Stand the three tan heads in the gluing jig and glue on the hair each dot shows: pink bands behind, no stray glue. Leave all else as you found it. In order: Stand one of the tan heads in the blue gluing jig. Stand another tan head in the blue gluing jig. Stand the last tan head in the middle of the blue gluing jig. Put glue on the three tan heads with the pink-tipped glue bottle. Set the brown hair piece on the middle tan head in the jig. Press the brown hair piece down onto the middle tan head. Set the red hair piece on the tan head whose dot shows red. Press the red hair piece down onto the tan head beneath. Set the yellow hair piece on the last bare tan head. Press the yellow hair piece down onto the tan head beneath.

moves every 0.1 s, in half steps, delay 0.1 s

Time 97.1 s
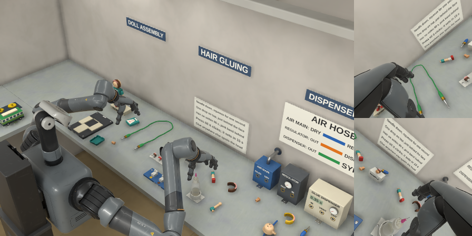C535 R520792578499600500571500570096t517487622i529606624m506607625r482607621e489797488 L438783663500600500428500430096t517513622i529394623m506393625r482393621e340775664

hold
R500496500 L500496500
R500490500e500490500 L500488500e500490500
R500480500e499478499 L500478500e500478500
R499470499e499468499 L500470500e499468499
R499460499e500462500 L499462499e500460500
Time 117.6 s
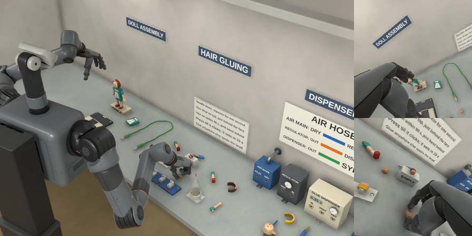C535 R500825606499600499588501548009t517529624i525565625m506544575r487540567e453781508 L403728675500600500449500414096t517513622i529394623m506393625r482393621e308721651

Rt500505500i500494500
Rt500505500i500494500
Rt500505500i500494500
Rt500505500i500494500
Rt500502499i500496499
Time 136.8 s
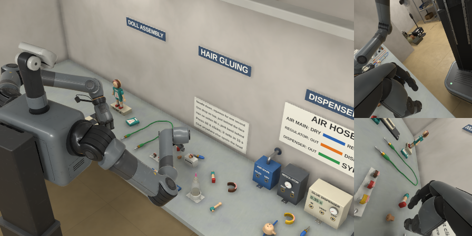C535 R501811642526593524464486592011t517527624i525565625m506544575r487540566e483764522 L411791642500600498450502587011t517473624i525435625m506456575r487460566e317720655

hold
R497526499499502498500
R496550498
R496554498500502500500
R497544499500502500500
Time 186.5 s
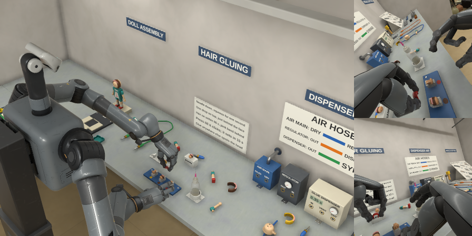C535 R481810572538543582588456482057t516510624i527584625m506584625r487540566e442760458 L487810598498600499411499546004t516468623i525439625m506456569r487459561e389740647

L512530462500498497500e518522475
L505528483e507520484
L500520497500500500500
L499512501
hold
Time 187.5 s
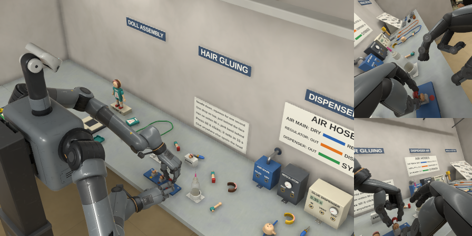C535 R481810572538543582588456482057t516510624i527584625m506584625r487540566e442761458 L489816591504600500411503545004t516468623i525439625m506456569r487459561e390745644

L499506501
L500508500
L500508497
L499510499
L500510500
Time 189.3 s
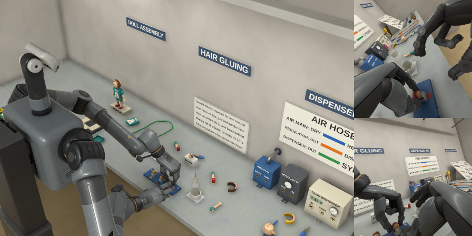C535 R481810572538543582588456482057t516510624i527584625m506584625r487540566e442761458 L489820591505600500411504545007t516470624i525437625m506456569r487459561e389748643

Lt500503500i500497500
Lt500502500
Lm500500502r500501502
Lm500500504r500501504
Lm500500504
Lm500500503r500500503
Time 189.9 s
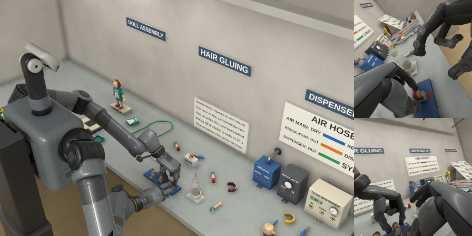C535 R481810572538543582588456482057t516510624i527584625m506584625r487540566e442761458 L489820591505600500411504545010t516472624i525435625m506456572r487460565e389748643

Lm500500502
Li500501500
Lm500500501r500500501
hold
L500494500
L499484501
L494472503
L489462506
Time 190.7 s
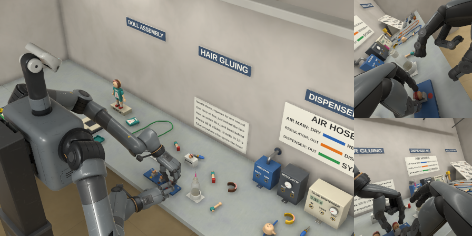C535 R481810572538543582588456482057t516510624i527584625m506584625r487540566e442761458 L489818591505600500411504546010t516472624i525436625m506456575r487460567e389746644

L483468509
L482490510
L486508509
L493516504
L499516501
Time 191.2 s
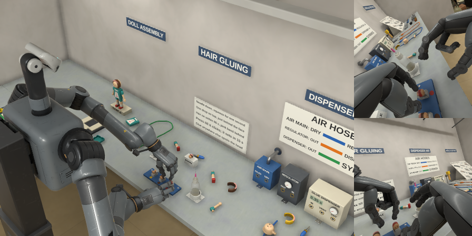C535 R480810572538543582588456482057t516510624i527584625m506584625r487540566e442761458 L485814594505600500411504545010t516472624i525436625m506456575r487460567e385745647

L500516500
L500514500
Li500498500
hold
Li500497500
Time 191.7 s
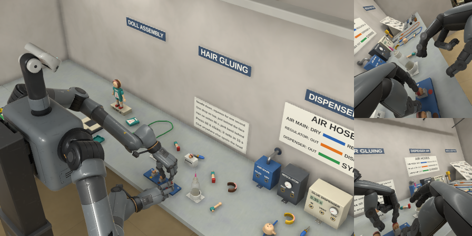C535 R480809572538543582588456482057t516510624i527584625m506584625r487540566e442761458 L486815593506600500411505546009t516472624i525437625m506456575r487460567e385746647

L496512502
Li500497501
L497506503t500501500i500496501
L499498501i500495501
L500484500
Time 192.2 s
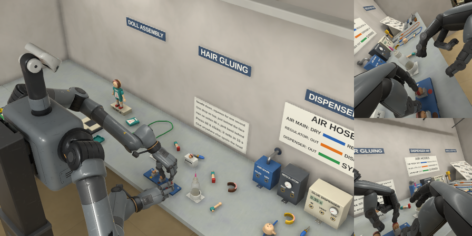C535 R480810572538543582588456482057t516510624i527584625m506584625r487540566e442761458 L485815594506600500411505545010t516472624i525435625m506456575r487460567e385746647

L501466501
L499454521i500501500
L497452552499502501500i500502500
L495464584499504504500e485440536
L493482603497504506500i500502500e481440534
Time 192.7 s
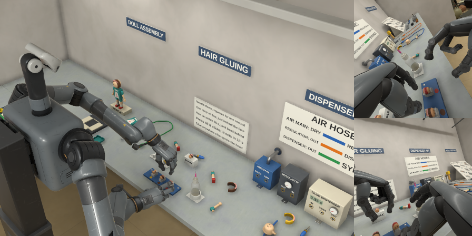C535 R480810572538543582588456482057t516510624i527584625m506584625r487540566e442760458 L485806601505600500412504546012t516473624i525433625m506456575r487460567e383736653

L493496609497504506500i500501500
L493504603499504507500
L495512584
L496526557500502503500
L497528530500500503500
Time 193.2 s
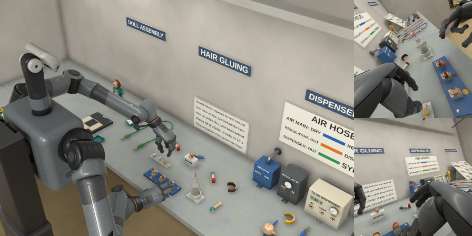C535 R480810572538543582588456482057t516510624i527584625m506584625r487540566e442761458 L483807627500600499413501549011t516473624i525434625m506456575r487460567e380730657

L499514510
L500504503
hold
hold
L499526499
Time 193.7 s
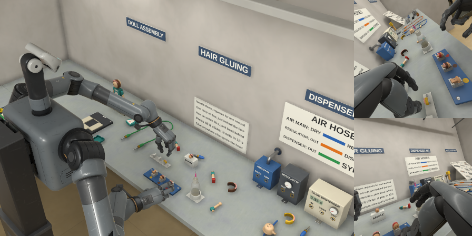C535 R480810572538543582588456482057t516510624i527584625m506584625r487540566e442761458 L483810629499600499413500549011t516473624i525434625m506456575r487460567e380731656

L499548499
L499550499
L500534500501498499500
L500524497
L500516500
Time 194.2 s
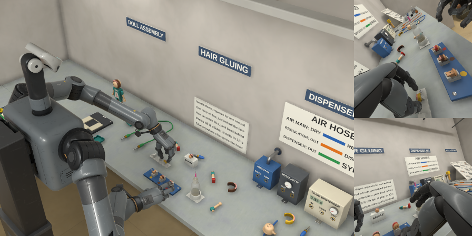C535 R481810572538543582588456482057t516510624i527584625m506584625r487540566e442761458 L483820629499600499412500548011t516473624i525434625m506456575r487460567e381737654

L500514500
L500514500
L500510500
hold
hold
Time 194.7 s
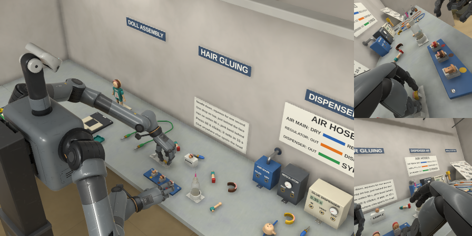C535 R481810572538543582588456482057t516510624i527584625m506584625r487540566e442761458 L483823629499600499412500548011t516473624i525434625m506456575r487460567e382738653

hold
Lt500495500i499506500
hold
Lt500495500i499506500
Li500504500
Lt501496499i500505498r500500499
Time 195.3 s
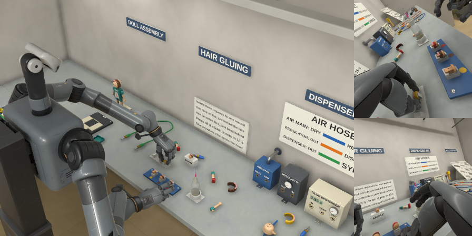C535 R481810572538543582588456482057t516510624i527584625m506584625r487540566e442761458 L483823629499600499412500548005t516469624i525439626m506456575r487460567e382738653

Lt501493498i499508497m500500497r500500497
hold
Lt501492498i499508498m500500497r500500497
Lm500500497r500500497
Lm500500497r500500497
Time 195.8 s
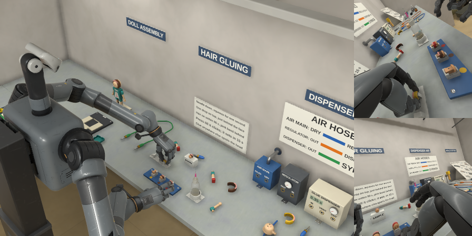C535 R481810572538543582588456482057t516510624i527584625m506584625r487540566e442761458 L483823629499600499412500548004t516468624i525440625m506456571r487460563e382738653

Lm500500497r500500497
L500494500
L500486500t502492498m500500497r500499498e500486506
L500476500
L499468499
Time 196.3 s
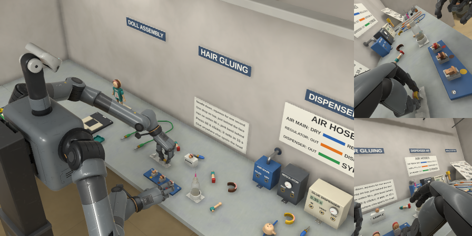C535 R481810572538543582588456482057t516510624i527584625m506584625r487540566e442761458 L483820629499600499412500548004t516468624i525440625m506456567r487459559e382736654

L491458486m500499498r500499499
L478452462500498500500
L463460437
L451476418500496500500
L454500423
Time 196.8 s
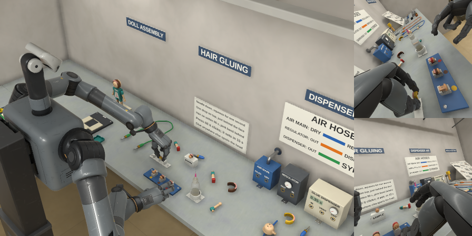C535 R481810572538543582588456482057t516510624i527584625m506584625r487540566e442761458 L476810617500600500412500547004t516468624i525440625m506455565r487458558e375733658

L469524446
L484532471499498501500
L493528487
L499518499
hold
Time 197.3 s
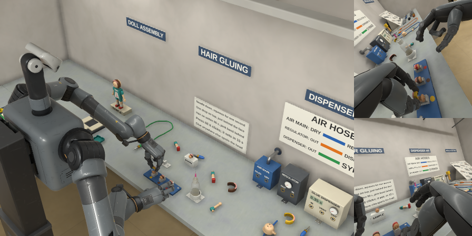C535 R481810572538543582588456482057t516510624i527584625m506584625r487540566e442761458 L471816609499600499411500545004t516468624i525440625m506455565r487458558e373739656

hold
hold
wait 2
Lt503493498
L500500503
hold
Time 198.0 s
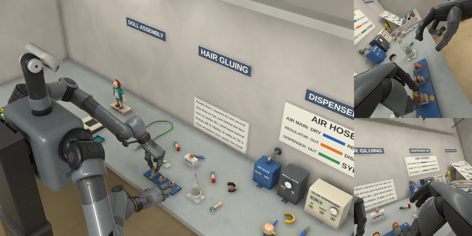C535 R481810572538543582588456482057t516510624i527584625m506584625r487540566e442761458 L471816609499600499411500545004t516468623i525440625m506455565r487458558e373739656

hold
hold
L499500501496500490500
L496502504492500482500
L494504503494500486500
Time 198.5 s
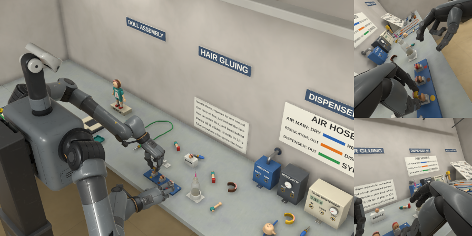C535 R481810572538543582588456482057t516510624i527584625m506584625r487540566e442761458 L471816610506600496411507545004t517468623i525440625m506455565r487458558e369741657

L497506500
L501508499
L501508499
L500510500
L499512501
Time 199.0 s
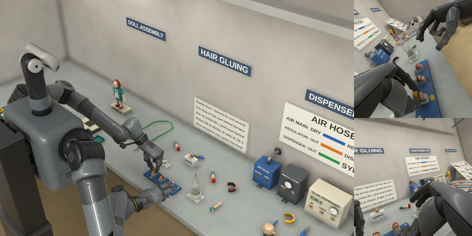C535 R481810572538543582588456482057t516510624i527584625m506584625r487540566e442761458 L471818610508600495411509545004t517468623i525440625m506455565r487458558e368743656

L499512501
L499510501
hold
hold
hold
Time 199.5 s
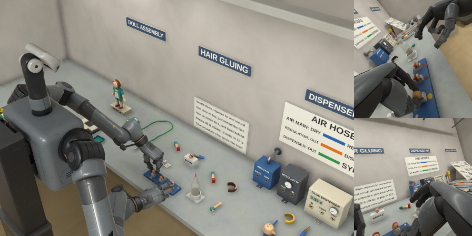C535 R481810572538543582588456482057t516510624i527584625m506584625r487540566e442761458 L471820610508600495411509545004t517468623i525440626m506455565r487458558e368744656

Lt501496499i500505498
L500502503t500501500i500501500
Li500499500
Lt500502500i500499500
Lt500502500i500498500
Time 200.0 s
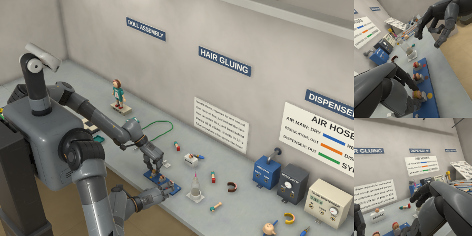C535 R480810572538543582588456482057t516510624i527584625m506584625r487540566e442761458 L471820610508600495411509545007t517469623i525438626m506455565r487458558e368744656

Lt500503500i500498500
Lt500502500i500497499
Lt500501500
hold
Li500499500m500501502r500501502
